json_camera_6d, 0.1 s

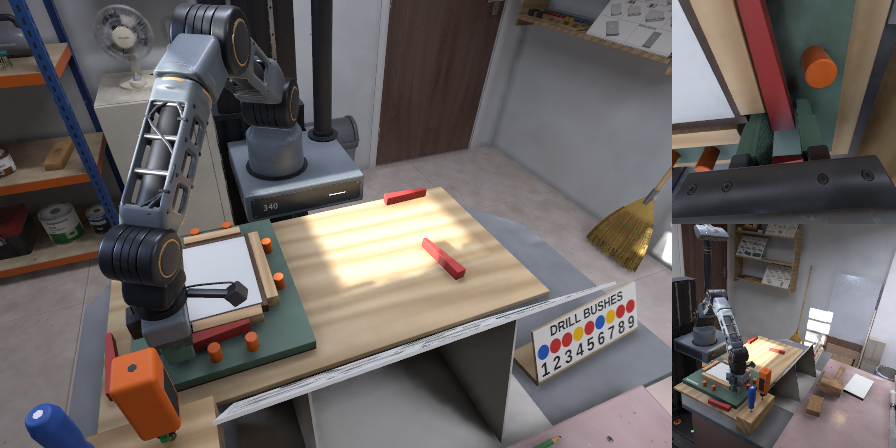R -239 184 590, -2 78 63, 40 58 -71, 27. Base. Camera 1420, 1 -78 -63
{"arm": {"position": [-0.239, 0.184, 0.590], "rotation": [0.918, -0.236, 0.320, 0.397, 0.583, -0.709], "gripper": 0.027}, "base": [0.000, 0.000, 0.000]}

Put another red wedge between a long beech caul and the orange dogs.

{"arm": {"position": [-0.249, 0.187, 0.586], "rotation": [0.918, -0.236, 0.320, 0.397, 0.583, -0.709], "gripper": 0.035}, "base": [0.000, 0.000, 0.000]}
